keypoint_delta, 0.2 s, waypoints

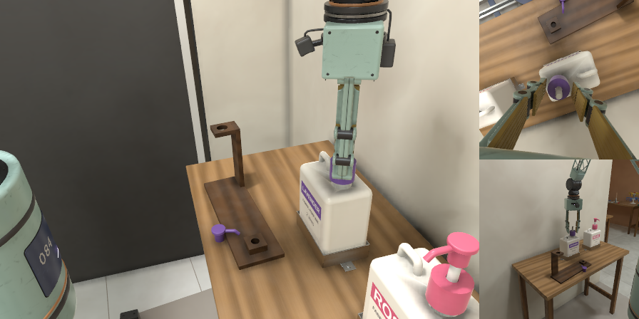R 162 354 584, 0 100 0, 28 0 96, 56. Camera 578, -4 51 86, 100 7 0

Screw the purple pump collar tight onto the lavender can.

R500500500526500497473500502
